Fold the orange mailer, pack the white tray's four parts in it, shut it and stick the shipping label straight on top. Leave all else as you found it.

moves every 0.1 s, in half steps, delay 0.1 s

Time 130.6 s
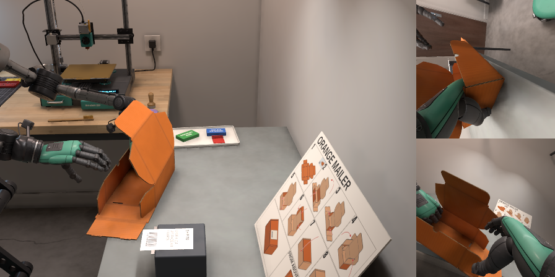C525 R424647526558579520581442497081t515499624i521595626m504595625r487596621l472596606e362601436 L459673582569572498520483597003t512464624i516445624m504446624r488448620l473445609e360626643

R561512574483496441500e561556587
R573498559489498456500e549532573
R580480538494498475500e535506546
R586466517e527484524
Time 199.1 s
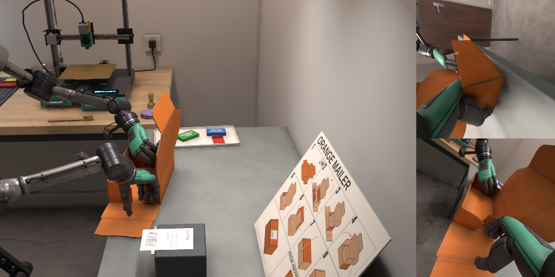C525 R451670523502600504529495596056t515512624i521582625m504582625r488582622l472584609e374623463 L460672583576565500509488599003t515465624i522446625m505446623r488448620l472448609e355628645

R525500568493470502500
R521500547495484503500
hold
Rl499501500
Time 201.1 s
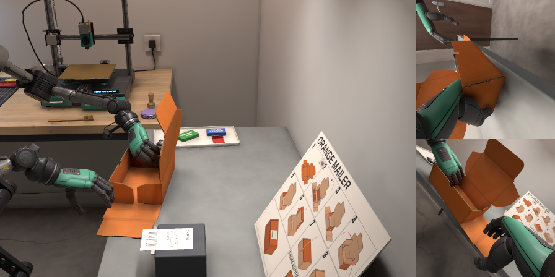C525 R424665511528596505592472526056t515512624i521582625m504583625r488582622l472585609e332629440 L461672583576565501509488599003t515465624i522446625m505447623r488448620l472448609e356629645

R459548500503552464500
R470566502498542460500e395546593
R481580505497534456500e429532579
R489590507495530455500e477526558
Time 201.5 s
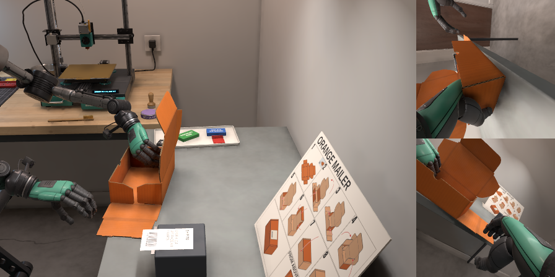C525 R416673510552585494585448493056t515512624i521582625m504583625r488583622l472585609e308641456 L460672583576565501509488599003t515465624i522446625m505447623r488448620l472448609e356628645

R505592507493522454500e519526543
R530578501492514458500e546530542
R552558498494508469500e555526536
R568530495e554520528
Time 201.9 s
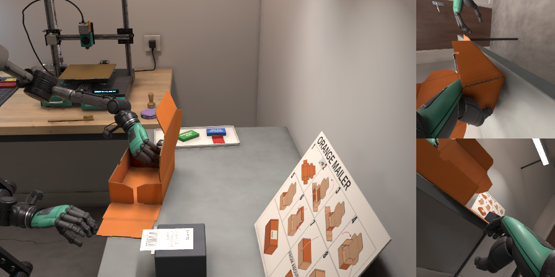C525 R421691510575564482562423485056t515512624i521582625m504583625r488583622l472585609e312647468 L460672583576565501509488599003t515465624i522446625m505447623r488448620l472448609e355628645

R561508495e540512517
R535500497
hold
Ri500502500
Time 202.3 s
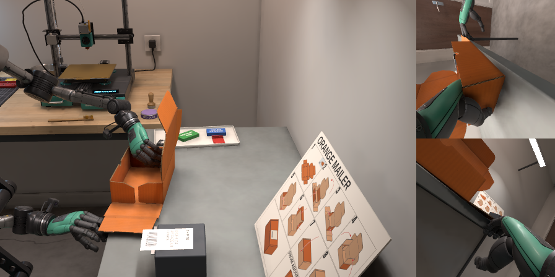C525 R428692509576563481561422485055t515512624i521580625m504582625r488583622l472585609e317649470 L461672583576565502508488599003t515465624i522446625m505447623r488448620l472448609e356628645

R506500499
R506488499i500503500
R506460502
R508432506500500503500i500505500
R514420511503500510500i500507501
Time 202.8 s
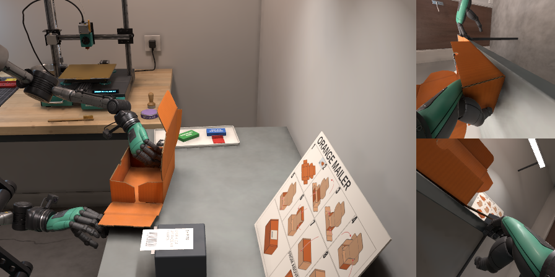C525 R428685510575563481561422485053t515512624i521577625m504582625r488583622l472585609e315648469 L461672583576565501509488599003t515465624i522446625m505447623r488448620l472448609e355628645

R520418516503498518500i500509501
R525416523506498525500i501511501 L497530498
R522422530508496532500i501502500m500501500e518508517
R520422536508492537500e538510520
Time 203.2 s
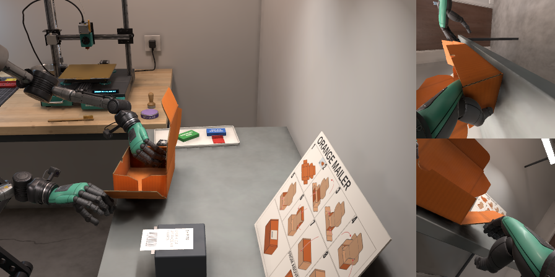C525 R431669514565575485573434482057t515512624i520584626m504583625r488582622l472585609e315649471 L461671583577564501509489599003t516465624i522445626m505448623r488450619l472448609e355628645

R519424541508484545500i501500499e560508517
R520428542506474553500e586504515
R523438539502460555500e602492500
R524450527498444550500e606478477
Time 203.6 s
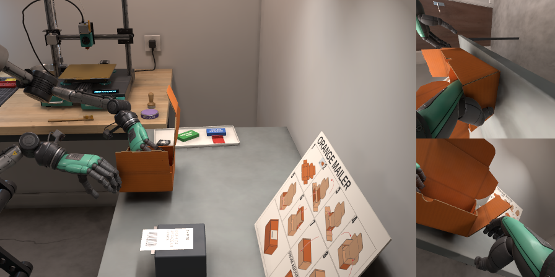C525 R433656522538592496592462494055t515512624i521581625m504583625r488583622l472585609e331650474 L461671583577564500509489599003t518465624i522445626m505449622r488450619l472448609e355629645

R526464513496434543500i501503500
R525472504494430539500
R520478501495440529500
R513486500499466514500
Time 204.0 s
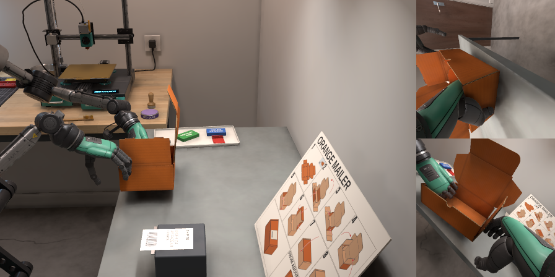C525 R437650523512599503592487537056t515512624i521583625m504583625r488583622l472585609e349643466 L461671583577564500509489599003t518465624i522445626m505449622r488450619l472448609e355629645

Ri501500500
hold
hold
hold
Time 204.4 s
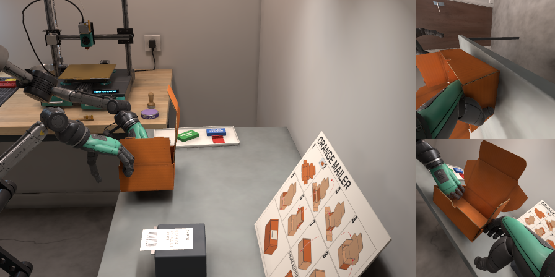C525 R437649523510599504591489541056t515512624i522583625m504583625r488583622l472585609e350642466 L461671583577564501509489599003t518465624i522445626m505449622r488450619l472448609e355629645

hold
R502502501i500499501
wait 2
R503502502499500502500
hold
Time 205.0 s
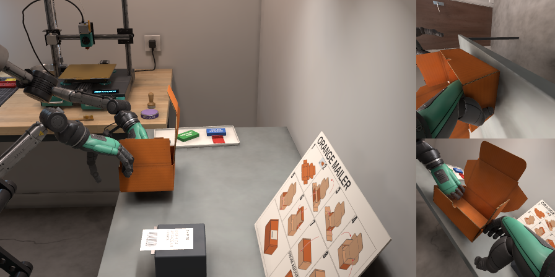C525 R436649523511599505591489541056t515512624i521582626m504583625r488583622l472585609e350642466 L461671583577564501508489599003t518465624i522445626m505449622r488450619l472448609e355629645

Lt502468486i498518492m500502499
Ri500500499 L497524500501504496500t500487496i499507497m500501499
R504502501 L496518499501502496500t499500500i499499500m500499500
R510502497500496500500 L496512502502502501500t498500499i498498500r500498500l500498500
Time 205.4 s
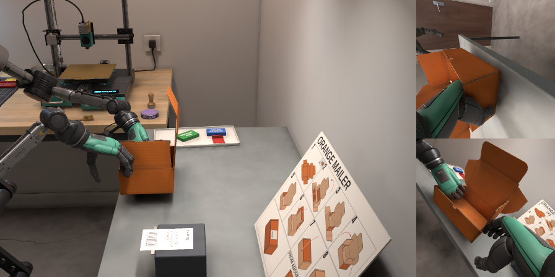C525 R436649523510599504591489541055t515512624i521581625m504583625r488583622l472585609e350642466 L461671583578563501508489599004t519467625i524445626m505450622r488450619l472448609e355629645

R513502493500494500500 L498504499499502507500t499501499i499498500m500497500r500497500l500497500
R516502487500492500500 L500500497493494512500t500501499i499497500m500497500r500497500l500497500
R514502486500492500500 L501498493486484517500t499503500i500493500m500494501r500493501l500494500
R514500486500492500500 L500498490486480524500t498508500i500486500m500487502r500487502l500489500
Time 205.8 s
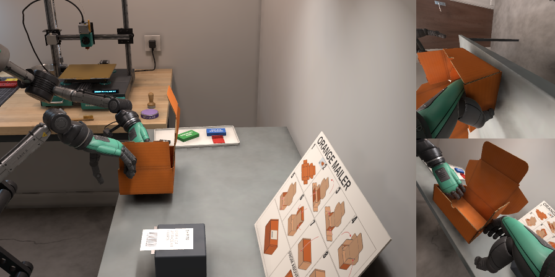C525 R439650522510599504589489545055t515512624i521581625m504583625r488583622l472585609e351641464 L461671583573569501506492599010t518469624i522443625m505446622r488447619l473445609e356629645

R514500486500492500500i500502500 L500498487488482528500t497514500i500480499m500484502r499481502l499485501
R514502486500492500500 L502498488491488524500t497517500i499477499m500483502r500486501l500483501
R514504486500492500500 L502500488496496515500t498509500i498481498r500489500l500487500
R514504486500492500500 L502502491500498510500t500501500i498488499r500494500
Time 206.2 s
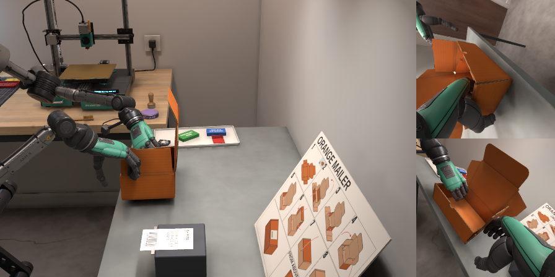C525 R441650519509599505587489549056t515512624i521582625m504583625r488583622l472585609e352640463 L460671580561579502497500600041t515483624i522424624m505430624r488429621l472429610e359628642

R513500487500492500500i500500501 L502500491501500506500t500497500i500502501
R509500492 L500500490500500503500t501496500i501508502
L499502492i501509501
L499506494
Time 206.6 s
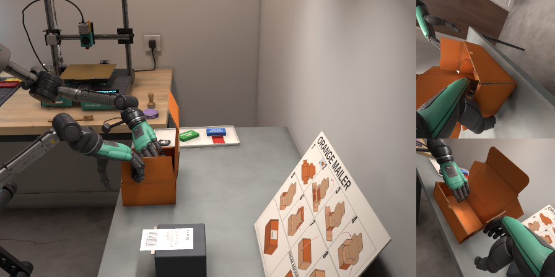C525 R444650517509599505584489553056t515512624i521583626m504583625r488583622l472585609e353638462 L460672578557582502496500600046t515483624i521420625m505424625r488423621l472421609e361628640

L501508496
Ri501500499 L500512497
L500514497t500499501
L500518500i500501501
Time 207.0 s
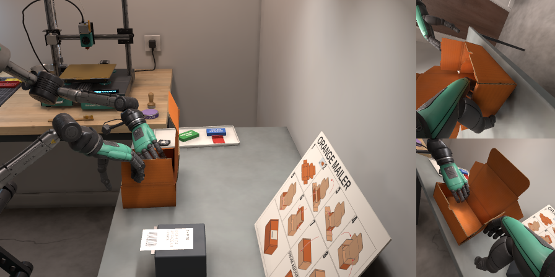C525 R444650517509599505584489553056t515512624i521582625m504583625r488583622l472585609e353638462 L460673578557582502496501600044t515482624i521423625m505424625r488423621l472421609e361628639

L500522500
hold
hold
L502522501i502500501
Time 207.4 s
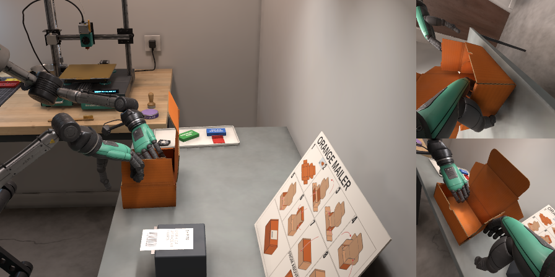C525 R444650517509599505584489553056t515512624i521582625m504583625r488583622l472585609e353638462 L460673577557582500497502600043t515482625i520424625m505424625r488423621l472421609e361628639

hold
Ri499500500 L502522501t500499499
hold
Li502499500
Ri500500501 Li503499500
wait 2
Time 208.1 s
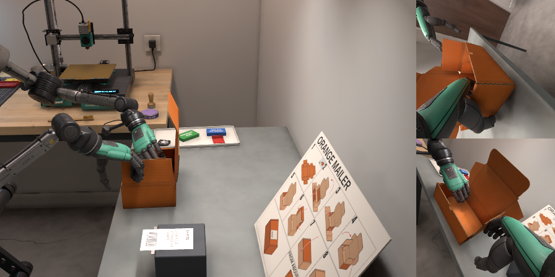C525 R444650517509599505584489553056t515512624i520582626m504583625r488583622l472585609e353638462 L460673577557582500497502600043t515483624i520424625m505424625r488423621l472421609e361629639

Lt501500500
Ri501500500 Li503499501
hold
Ri501500499
R511500499500484500500
R528496500499454502500 Li503498501
R543490501499430502500 Lt500499501
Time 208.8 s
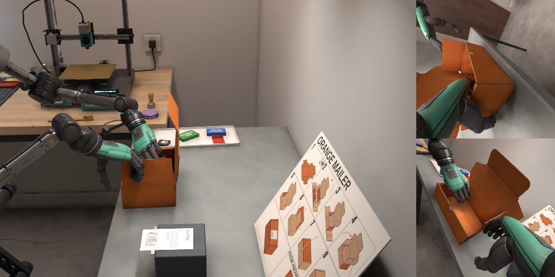C525 R444650517509599506582489556056t515512624i521582625m504583625r488583622l472585609e354638462 L460673577558582500497503600044t516483624i521424625m505424625r488423621l472421609e361629639

R549488503499420502500
R547490509503420500500
R542494515507420498500 Lt499499500
R538504530510424497500i500502500 Li502498501
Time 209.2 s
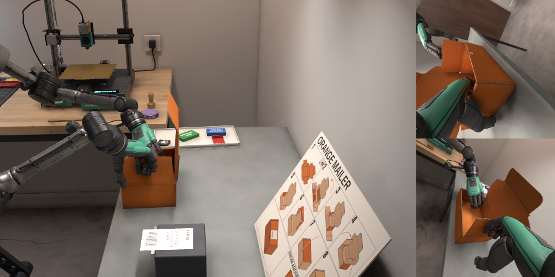C525 R452648517504600508543491590055t515512624i521581625m504583625r488583622l472585609e368628464 L461672577558582500497503600044t515483625i521424625m505424625r488423621l472421609e361629639

R533514545507432498500
R526530554498450499500
R514548552486474499500 Li502497500
R507554539482492501500i499503501 Lt500499499
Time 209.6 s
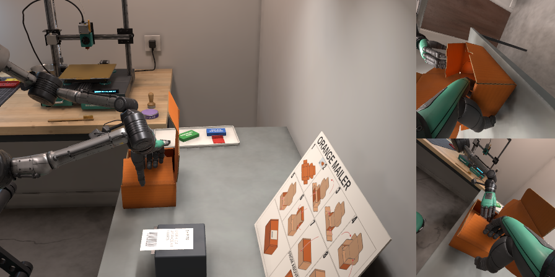C525 R458651527500599513496487599054t515512624i521580625m504582625r488583622l472585609e384617479 L460672577558582499497503600044t514483625i521424626m505424625r488423621l472421609e361629639

R503536518487500500500i499503501
Li503497501
R504506498m500502501 Lt501499500
Ri500499500
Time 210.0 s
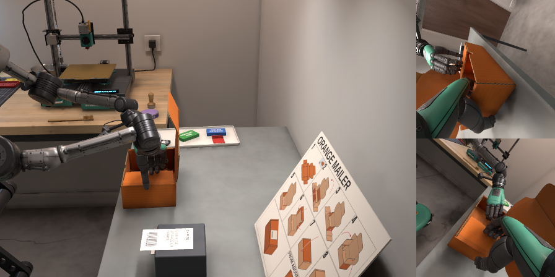C525 R458656530500600505494495600056t515512624i521583626m504582625r488583622l472585609e385617481 L461673577558582500497503600043t515483624i521424625m505424625r488423621l472421609e361629639

hold
hold
R507516501498500493500t500503500i500498500m500498500r500497500l500497500
R513530500497498485500t500505500i500496500m500495500r500495500l500495500
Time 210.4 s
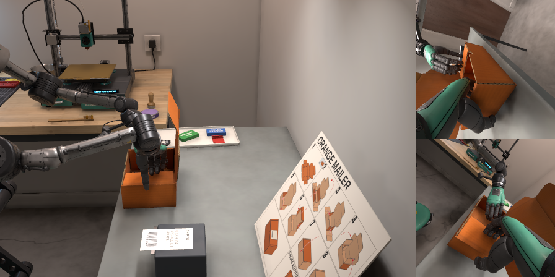C525 R459656530500600505494495600056t515512624i521582626m504582625r488583622l472585609e385617481 L461673577558582500497503600043t515482624i521424625m505424625r488423621l472421609e361629639

R516540500496498479500i500496500l500495500
R518540499496500476500t500504500i500495500m500495500r500495500l500495500
R520540501496502476500t500504500i500495500m500495500r500495500l500495500 Lt500500501
R520536501496502476500t500504500i500499500m499500500r500495500l500495500
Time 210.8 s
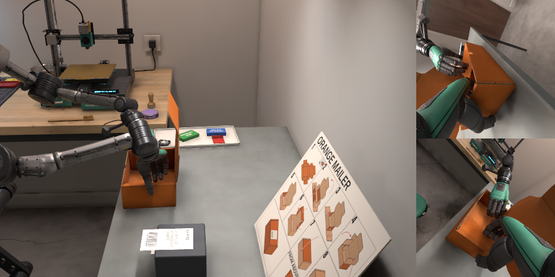C525 R461662531513599503493498600047t515516624i521578626m504578625r488577622l472579609e382621480 L461673577558582500497503600043t515482624i521424625m505424625r488423621l472421609e361629639

R517530501496500476500t500504500r500495500l500495500
R516524500496498479500t500504500m500502500r500495500l500495500
R514518498495498483500t500504500r500495500l500495500 Lt500499499
R514514498497498488500t500506499i500495499m500498499r500501500l500502500
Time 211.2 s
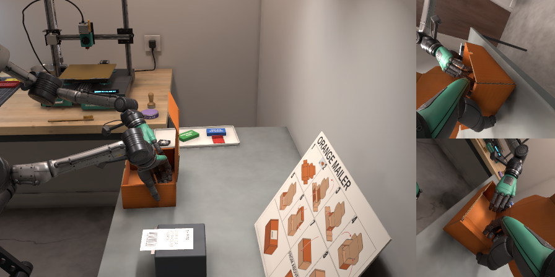C525 R465668531530595501493502600042t515521624i521579626m504578625r488570622l472571609e378625478 L461673578558582500497503600044t515483625i521424625m505424625r488423621l472421609e361629639

R510508500498498493500i500494499l500503500
R507506501t500506499i500493499m500497500r500502500l500502500 Li503497502
Rt500506499
R504504501t500508498i500494499m500497500l500499500
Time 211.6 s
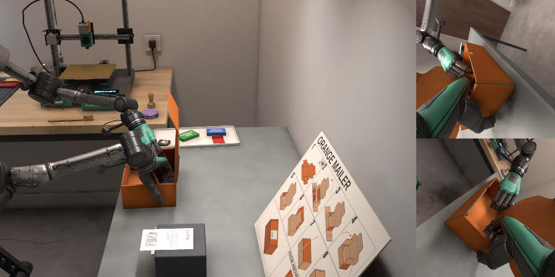C525 R466669531535594500492503600037t515524624i521576625m504575625r488571622l472573609e378626478 L461673577558582500497503600043t515483624i521424625m505424625r488423621l472421609e361629639

Rt500510498i500494499r500499500
R504506501t500511498i500493500m500498500l500499500 Li503495500
R503506500t500511498m500498500l500499500
R504506498t501513497i500493499m500497499r500498500l500498500
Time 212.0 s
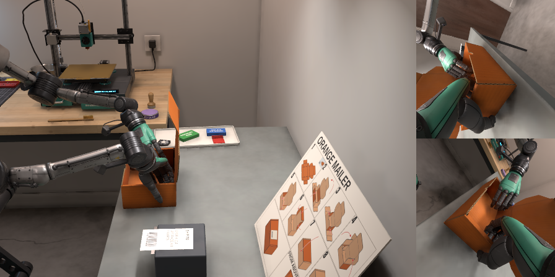C525 R466669530535594499492504600032t515526624i521573625m504572625r488570622l472572609e378626478 L460672577558582500497503600043t515483624i521425626m505424625r488423621l472421609e361629639

R504508498t501514496i500492498m500497499r500497500l500498500
R504510495t501514496i499491498m500497499l500498500
R504512495t501514497m500498500 Lt500500501
R502512497t502513497i500493499m500498500l500499500
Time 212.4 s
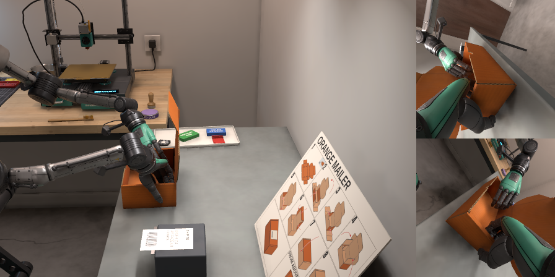C525 R467670529535594499492504600023t515531622i521569625m504569624r488567622l472570609e378626478 L461672577558582500496503600043t515483624i521424625m505424625r488423621l472421609e361629639

R502514497t502513497i500492498m500498500r499499500l500498500
R502516494t502515496i500490498m500497500 Li503495500
R503516493t502516495i500488497m500496499r500498500l500498500
R503516490t502516495i500487497m500495499 Lt501499500
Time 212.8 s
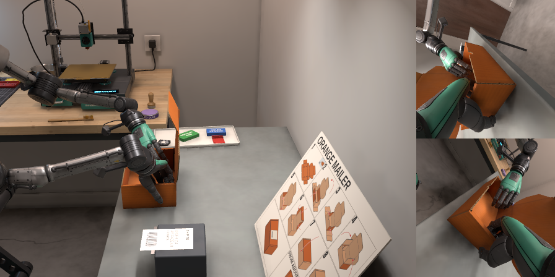C525 R467670529535594500492503600021t515533623i521569625m504568624r487566622l472568609e377626477 L460673578558582500496503600044t515483625i521423625m505424625r488423621l472421609e361629639

R503516490t502517495i499486497 Li503496501
R503518487t502517494i499485496m500494498r500496499 Lt501499499
Rt503518494i499484496m501493498 Li503497501
Lt500500499
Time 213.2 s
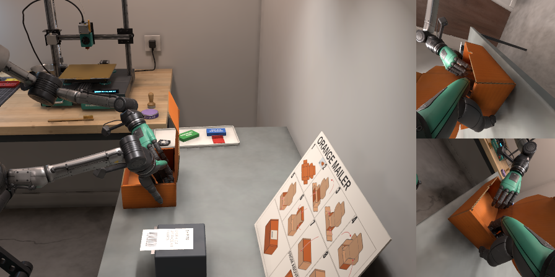C525 R467670528535594501492502600020t515535622i520570625m504568625r487566622l472567609e377626477 L461673578558582500496502600044t516482624i521422625m505424625r488423621l472421609e361629639

Rt503519493i500482495m501492497r501496499 Li503498501
hold
Rt503521492i500481495m500491497r500495498
hold
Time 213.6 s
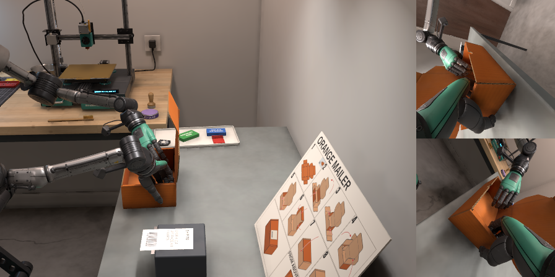C525 R467670528535593501492502600019t515535622i521570625m504568624r488565622l472567609e377626477 L461673578558582500496502600044t516482624i521423625m505424625r488423621l472421609e361629639

Rt503522491i500480494m500491497 Lt499500500i503498501
Rt504523490m501491497 Lt499500501
Rt504524490i499480494m501490497r501496499l500498500
Rt504524490m500491497r501496499
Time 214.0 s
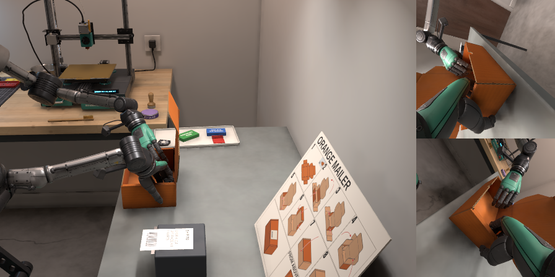C525 R467670527535594501492502600013t515538622i521566624m504565623r487564621l472567609e377626477 L461673577558582500496503600043t515483624i521424625m505424625r488423621l472421609e361629639

hold
Rt505523489i500484494m500494498l500497500
hold
Rt505524488i500483494m500493498r500497500l500497500
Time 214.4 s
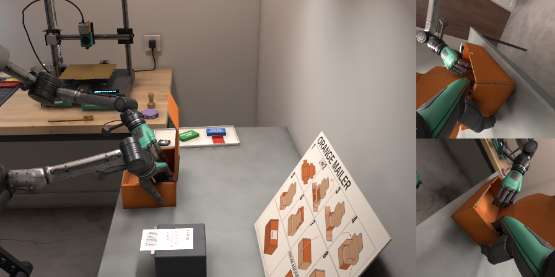C525 R467671526535594500492503600004t514542621i521561624m504561623r488561620l473564609e377626477 L461673577558582500497503600044t515483625i521424625m505424625r488423621l472421609e361629639

Rt505525488m500492498
hold
Ri498483493m501492497r500496499l500499500 Li503497501
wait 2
R501512498498500486500t505523489i499484494 Li503496501
R500512500498498470500t504518492i500487495m500494497 Lt501499499
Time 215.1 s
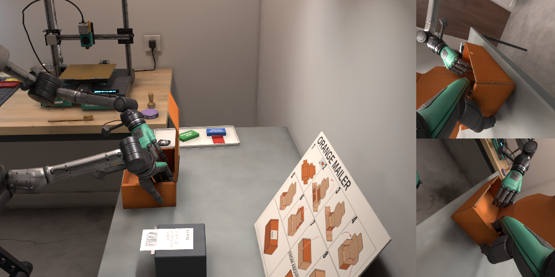C525 R467671527536593500492503600004t515542621i521560624m505560623r487560621l473561609e377626477 L461672577558582500496503600044t515483625i521424625m505424625r488423621l472421609e361629639

R500510500498498460500t504514495i500489497m500495498
R503510500498498458500t503512496i500490497
R503510500498498458500t503511496i499492497m500496498
R504512498498498460500t502511497i499493498r500498499
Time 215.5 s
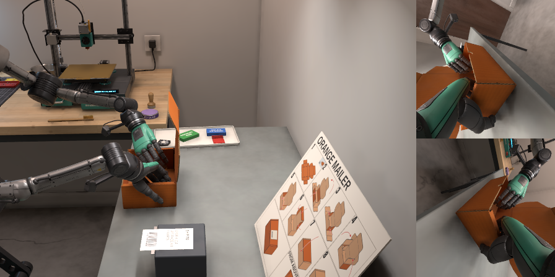C525 R467671527563578500492507599005t516540622i521560624m505560623r488559621l473561609e366634470 L461672577558582500496503600043t515482624i521424626m505424625r488423621l472421609e361629639

R504518498498498470500i499492498m500496498l500498500
R507524498498498483500i500493499m500496499r500499500
R507530498t501511496i500493498 Lt500500501
R505536497500500497500m500496499l500499500
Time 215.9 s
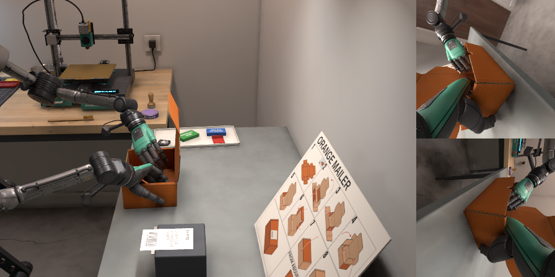C525 R467671527573568500492508599005t516539623i521559625m504559623r487558621l473559609e362636468 L460672578558581500496502600043t515482624i521423626m505424625r488423621l472421609e361629639

R505536497t501515494i500493497m500498500 Lt499500501
R505536497
Rt502515494
Ri499493498
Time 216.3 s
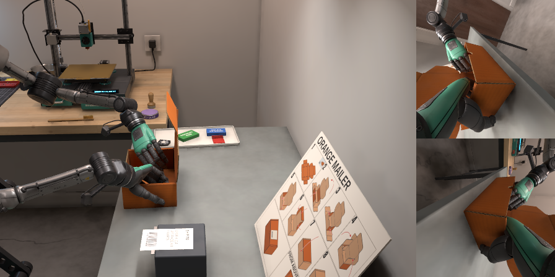C525 R467672527572569500493508599005t515539623i521559624m504559624r487558621l473559609e362636469 L460672578558581500496502600044t515483625i521423626m505424625r488423621l472421609e361629639

Li503497500
Lt500500499
hold
R505534497495498496500t504521491i500489497m500496499r500499500 L500518500t500499499i501504500m499504500r500504500l500505500
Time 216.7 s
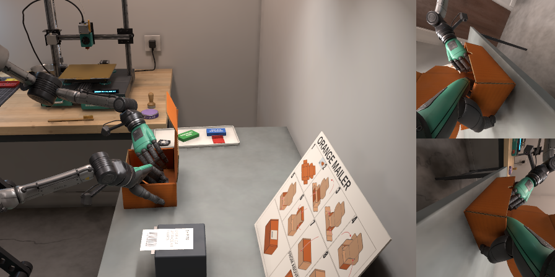C525 R467672527572569500493508599005t514539623i520559624m504559624r487558621l473559609e362636469 L460673578558581501496502600044t515483624i521423625m505424625r488423621l472421609e361629639

R507534498487498494500t506533482i500483493m500492497r501497499 L500508500i500510500r500505500
R507532498481498495500 L499498504t501500500m500504500l500505500
Rt506533482i499482492 L501492511i501505500m500504501r500505500l500505500
R505532497 L500484516i500504500m500504500r500504500l500505500
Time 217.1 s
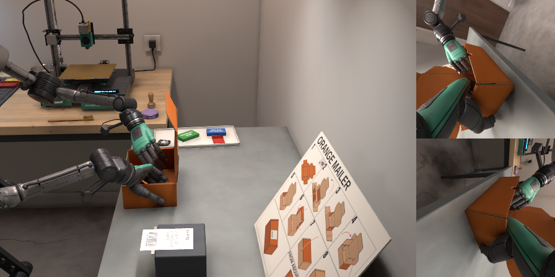C525 R468672527573568495492516598003t515540623i521559624m504558624r488557620l473559609e363636469 L459672578557582502496501600037t515482624i521432625m504429625r488429621l472428609e361628640

Rt505533481 L499478514t500497500i500502500m500501500r500504500
L494460511t501480496i500510497m500504498
L491428505t500497500i500501500m500502500
L487402510498496503500t500498501
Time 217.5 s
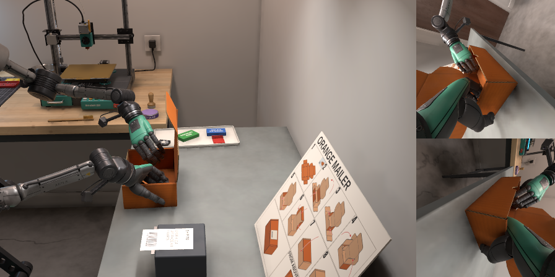C525 R468672527573568495492516598003t515540623i521559624m504558624r488557620l473559609e363636469 L458665581557582502496500600021t516472622i521438624m504433624r488433621l472431609e360627643

L488400528490490510500t500500501i500499501
L492422555481480518500t501482496i500509498m500504499
L498454586470468528500t500499500i500499500m500501500
L508478606463462534500m500499500
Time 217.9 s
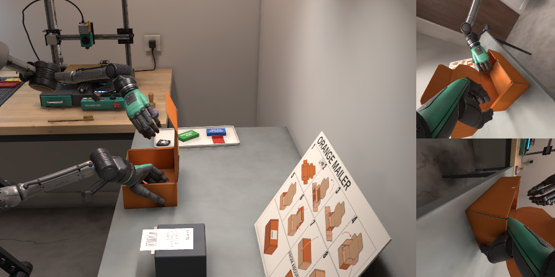C525 R468672527573568495492516598003t515540623i521559624m504558624r488557620l473559609e363636469 L454646591548588498483511598012t516465622i521440624m504436625r488433621l472431609e357621652

L519488610460458534500
L539492595459460532500
L571498565462466526500
L597500529465474518500
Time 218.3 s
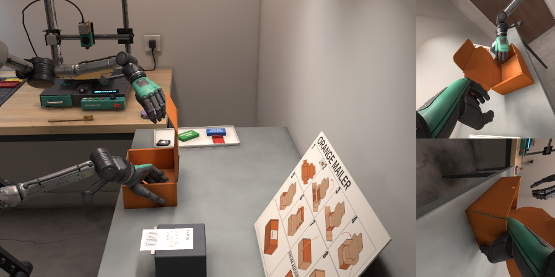C525 R468672527573568495492516598003t515540623i521559624m504558624r488557620l473559609e363636469 L458643609532594485456529585024t515473624i521434625m504433625r488433621l472431609e354619655

L607504494471480510500
L590504477481486505500
L553504478492492501500
hold
